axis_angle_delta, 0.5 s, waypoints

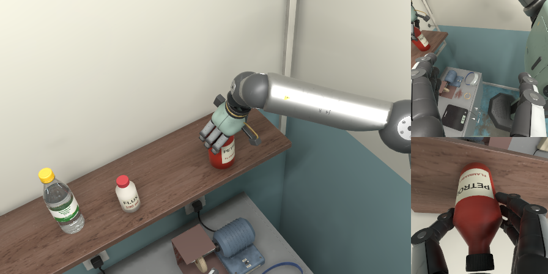R 736 -47 1415, 38 13 -92, -26 97 3, 64, tips 0 -44 145, 23 32 147, 0 37 147, -23 31 146. L 284 201 1533, 25 -86 -44, -97 -21 -14, 126, tips 0 76 145, 23 -74 147, 0 -74 147, -23 -74 147. Camera 46 344 2282, 60 -30 -74, -52 -85 -8

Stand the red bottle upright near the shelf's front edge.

right position: 0.0 0.0 -0.4; rotation: -0.73 -0.64 -0.25 0.1; gripper: 4.9; thumb: 0.0 3.6 -1.0; index: 0.0 -1.9 -0.4; middle: 0.0 -2.4 -0.5; ring: 0.0 -1.7 -0.4
left position: 0.0 0.0 0.0
